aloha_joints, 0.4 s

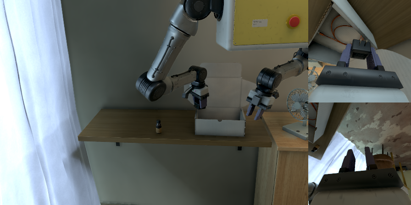R joints 45 19 -129 132 10 -79 -3, 95 -27 178, 7 28 -96, -71 -65 -25, 28. L joints 8 31 -44 110 25 -80 -14, 372 158 142, 19 -13 -97, 88 47 11, 42. Torso joints 591. Base. Camera -1088 414 683, 94 -1 -34, -2 -100 -4
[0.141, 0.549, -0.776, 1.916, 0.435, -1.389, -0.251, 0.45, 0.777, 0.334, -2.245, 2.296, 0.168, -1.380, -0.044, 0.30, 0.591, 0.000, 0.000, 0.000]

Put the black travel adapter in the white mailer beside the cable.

[0.283, 0.399, -0.948, 1.798, 0.581, -1.412, -0.537, 0.35, 0.778, 0.335, -2.245, 2.296, 0.169, -1.379, -0.045, 0.30, 0.591, 0.000, 0.000, 0.000]
